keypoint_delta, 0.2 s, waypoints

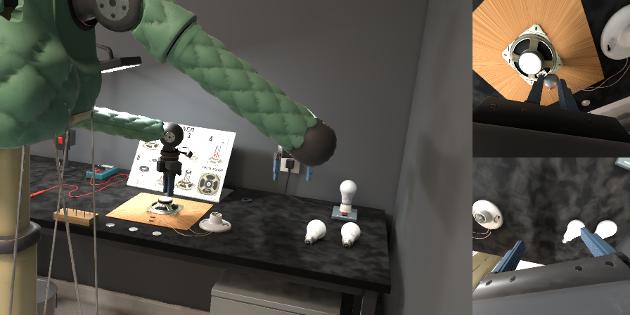R 233 459 1688, 0 100 0, 97 0 25, 110. L -199 567 1755, 0 100 0, 51 0 -86, 28. Base. Camera 659, 2 23 97, 100 -8 0

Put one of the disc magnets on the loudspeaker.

R500500500 L487504536485500526514499477
